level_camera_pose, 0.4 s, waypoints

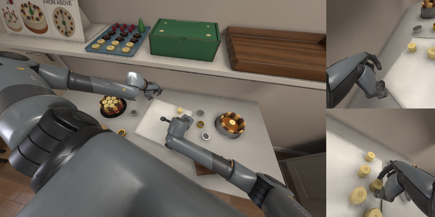R 119 619 287, 1 100 0, 65 -1 76, 16, tips 17 25 124, 26 70 125, 6 44 71, -13 40 63. L -56 553 469, 0 100 -1, -71 0 -70, 19, tips 17 -22 108, 26 -71 109, 6 -44 75, -13 -40 67. Base. Head 30 56. Camera 660, 0 83 56, 100 0 0
R530655322501600500565499576016t500500500i500500500m500500500r500500500 L486638367500600499429500430019t500500500i500500500m500500500r500500500 B500500500 E500500

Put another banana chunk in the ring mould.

R530647322500600500564500577001t501504499i500496499 L486638367500600500429500430019t500499500m500500499r500500499
